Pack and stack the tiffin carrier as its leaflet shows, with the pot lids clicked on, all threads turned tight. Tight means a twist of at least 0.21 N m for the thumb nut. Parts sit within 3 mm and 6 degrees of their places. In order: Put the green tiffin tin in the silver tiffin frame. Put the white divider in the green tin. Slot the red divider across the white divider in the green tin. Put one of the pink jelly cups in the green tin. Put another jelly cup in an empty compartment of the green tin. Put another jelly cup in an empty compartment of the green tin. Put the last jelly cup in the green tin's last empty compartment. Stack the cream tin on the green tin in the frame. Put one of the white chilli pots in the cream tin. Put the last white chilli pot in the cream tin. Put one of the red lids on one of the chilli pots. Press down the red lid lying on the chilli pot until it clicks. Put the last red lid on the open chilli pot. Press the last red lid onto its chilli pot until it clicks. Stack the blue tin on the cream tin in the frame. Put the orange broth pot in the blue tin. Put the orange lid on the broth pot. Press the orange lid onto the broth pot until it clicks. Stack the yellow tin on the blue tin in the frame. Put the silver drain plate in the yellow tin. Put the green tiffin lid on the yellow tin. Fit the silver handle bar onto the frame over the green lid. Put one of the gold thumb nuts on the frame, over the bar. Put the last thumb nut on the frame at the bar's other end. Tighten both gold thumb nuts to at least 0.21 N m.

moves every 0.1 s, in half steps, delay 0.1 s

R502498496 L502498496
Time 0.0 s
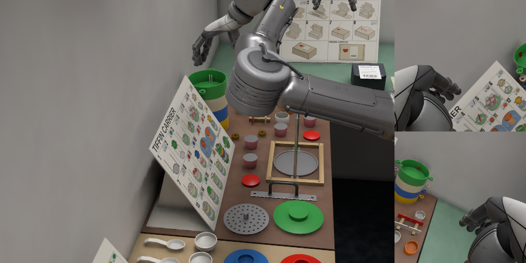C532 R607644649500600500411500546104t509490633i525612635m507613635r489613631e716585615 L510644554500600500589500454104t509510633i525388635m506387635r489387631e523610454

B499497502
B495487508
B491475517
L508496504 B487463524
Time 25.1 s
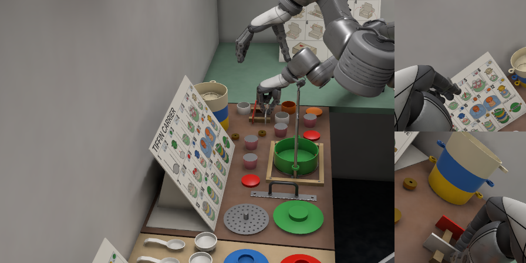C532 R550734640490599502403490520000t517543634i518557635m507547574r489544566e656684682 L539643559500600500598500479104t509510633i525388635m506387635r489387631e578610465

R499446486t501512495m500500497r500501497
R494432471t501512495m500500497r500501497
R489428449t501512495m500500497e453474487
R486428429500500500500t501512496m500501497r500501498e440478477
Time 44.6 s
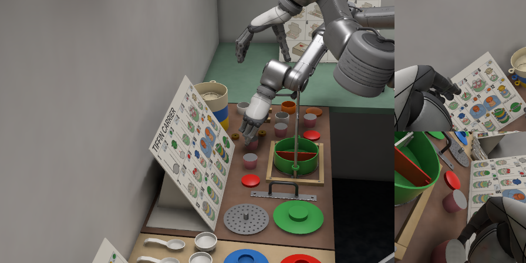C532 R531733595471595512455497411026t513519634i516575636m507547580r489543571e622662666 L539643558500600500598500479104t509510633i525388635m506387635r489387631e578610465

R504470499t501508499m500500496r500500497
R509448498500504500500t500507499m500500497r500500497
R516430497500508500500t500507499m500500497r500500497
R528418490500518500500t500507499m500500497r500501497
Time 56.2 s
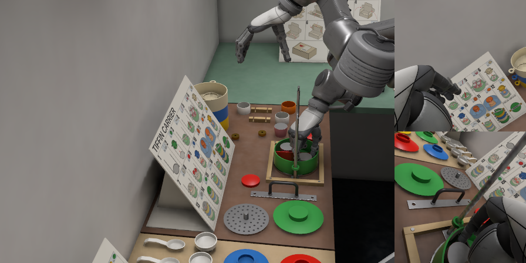C532 R570730559502600491414497449025t514521634i516577635m507547573r489544564e623678660 L539643558500600500598500479104t509510633i525388635m506387635r489387631e578610465

hold
Rt500503500i500497500
R501500502t500499500i500499500
R503500500i500501500
Rt500499500
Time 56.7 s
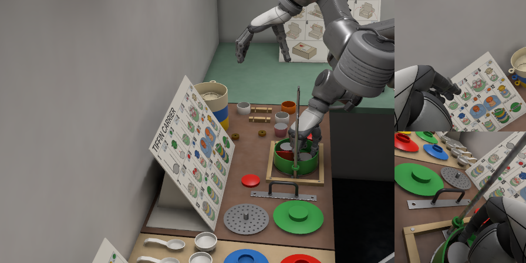C532 R570730559502600491414497449026t514520634i516577635m507547573r489544564e623679660 L539643558500600500598500479104t509510633i525388635m506387635r489387631e578610465

R504498499t500499500i500501500
R503494500t500498500i500501500
R503484500i500501500
R503474500
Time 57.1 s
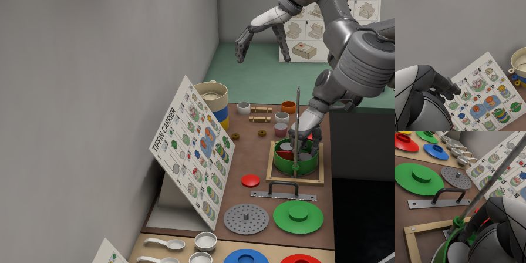C532 R570730559502600491414497449027t514520634i516579635m507547573r489544564e623678660 L539644558500600500598500479104t509510633i525388635m506387635r489387631e578610465

R503468500i500501500m500500501r500500501
R502468499t500501500i500502500m500500504r500499504
R502478499i500502500m500500506r500499505
Ri500502500r500500505
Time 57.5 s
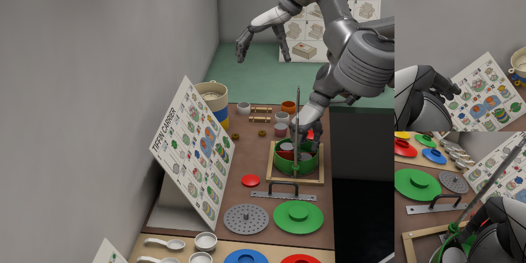C532 R570724559502600491414497449029t513518634i516580635m507547574r489544565e622675661 L539643558500600500598500479104t509510633i525388635m506387635r489387631e578610465

Rm500500503r500500503
Rm500500502r500500502
R501496502t500498500i500502500
R501482507t499495500i500506500r500500501
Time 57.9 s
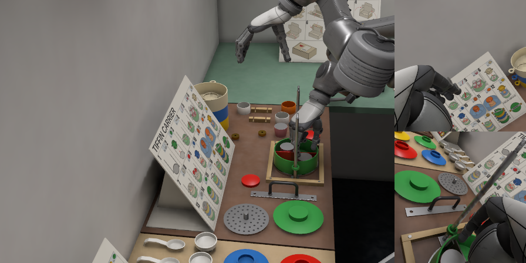C532 R570723559502600491414497449029t513519634i516582635m507547580r489543571e622674661 L539643558500600500598500479104t509510633i525388635m506387635r489387631e578610465

R500462516t499493500i500508500
R500438526500506500500
R501420533503512500500e497438521
R500406538504518502500e497428521
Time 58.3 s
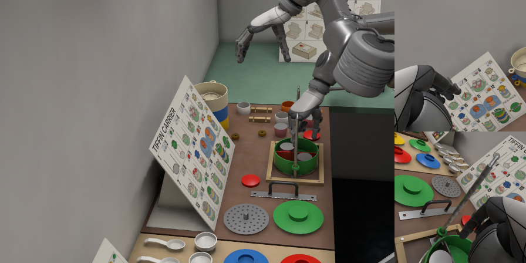C532 R570711564501600491412497453040t512513634i516590635m507547580r489543571e622665665 L539643558500600500598500479104t509510633i525388635m506387635r489387631e578610465

R498400545504524502500e502424524
R498402551506530501500
R496406558506532501500
R493418568507534502500
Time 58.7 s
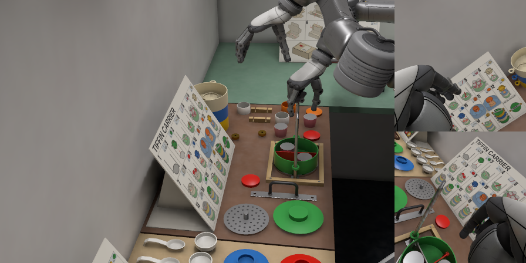C532 R569691575498600494404497472040t512512634i516590635m507547580r489543571e624650670 L539643558500600500598500479104t509510633i525388635m506387635r489387631e578610465

R491434577508534501500
R486464581507532499500
R484496581507528499500
R481534578507530499500
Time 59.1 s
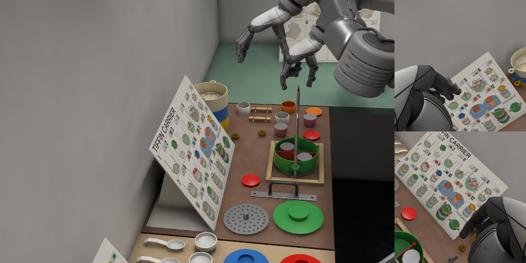C532 R566683593497600499400497494040t512512634i516590635m507547580r489543571e630643676 L539643558500600500598500479104t509510633i525388635m506387635r489387631e578610465

R482562572507532499500e521532516
R481584562506530501500e515544509
R482594551506526501500e508554501
R486600540506518501500e506558498
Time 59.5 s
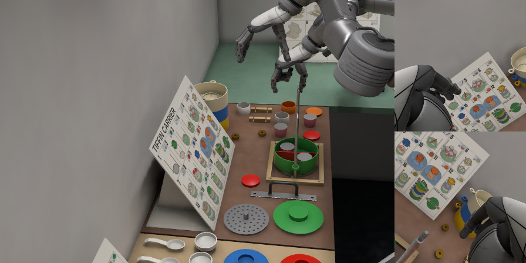C532 R562699607499600503401498516040t512512634i516590635m507547580r489543571e633651679 L539644559500600500598500479104t509510633i525388635m506387635r489387631e578610465

R485602533504510502500
R489600525501504502500
R493592516
R498570507
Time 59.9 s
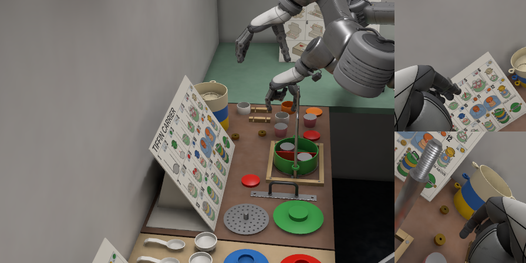C532 R559720613499600505402498520040t512512634i516590635m507547580r489543571e636664678 L539643559500600500598500479104t509510633i525388635m506387635r489387631e578610465

R501548502
R502524499
R503508497
hold
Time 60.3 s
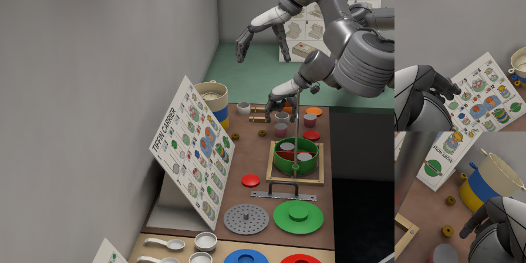C532 R559727613498600505402497520040t512512634i516590635m507547580r489543571e637668678 L539643559500600500598500479104t509510633i525388635m506387635r489387631e578610465

hold
R500508497502502499500t500503500i500498500e492500494
R502518496t501506500i500495500e491506489
R502522496i500495500
